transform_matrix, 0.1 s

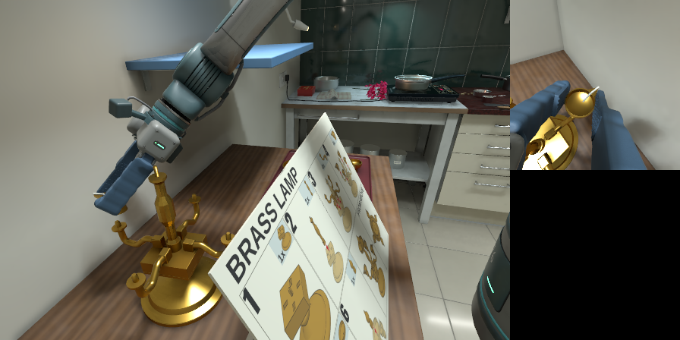R 730 349 184, 38 64 -67, 84 -54 -4, 41. Base. Camera 300 524 412, 53 -72 -45, -82 -57 -5
matrix: 0.386 0.841 0.379 0.730 0.547 -0.540 0.640 0.349 0.743 -0.040 -0.669 0.184; gripper: 0.041
base: 0.000 0.000 0.000

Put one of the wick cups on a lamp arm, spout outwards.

matrix: 0.387 0.841 0.379 0.729 0.547 -0.540 0.640 0.347 0.743 -0.040 -0.668 0.185; gripper: 0.032
